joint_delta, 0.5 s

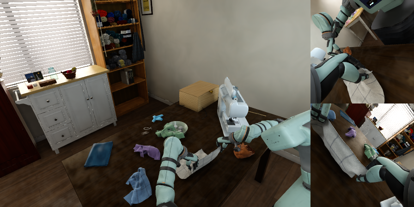R joints 90 54 -52 126 87 -112 108, 545 -70 110, 8 2 -100, 97 22 8, 0, tips 12 35 106, 15 42 105, 4 37 105. L joints 84 59 -40 93 149 -110 -24, 545 150 109, 0 0 -100, 37 93 0, 0, tips 12 -33 104, 17 -44 104, 4 -43 103. Torso joints 78. Base. Camera 84 600 845, 77 -44 -47, -54 -84 -8

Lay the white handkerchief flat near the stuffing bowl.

R500473499411511526430500t502518493i501488495m500496498 L538448470386513431445500t501497499i500502499m500501500 B500500500
